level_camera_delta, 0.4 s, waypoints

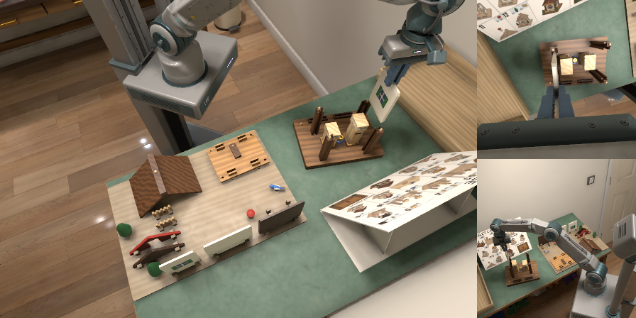R 348 555 524, -1 100 0, -99 -1 -14, 6. Base. Camera 841, -5 87 49, 100 6 0

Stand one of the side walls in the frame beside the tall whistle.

R500585503501499500494 B500500500
